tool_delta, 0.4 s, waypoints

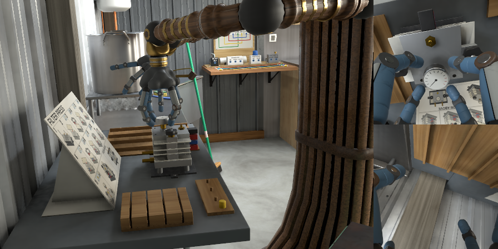R -241 283 1687, -64 77 0, -27 -22 -94, 150, tips 0 -85 179, 146 0 157, 0 85 179, -146 0 157. L -97 315 1290, 0 100 0, 67 0 -74, 70, tips 0 45 179, 44 0 179, 0 -45 179, -45 0 178. Base. Camera 484, -1 25 97, 100 4 0

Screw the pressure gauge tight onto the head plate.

R502499501500500500501t500500500i500500500m500500500r499500500 L501501502501500414499t500499500i500500500m500499500r499500500 B501500500
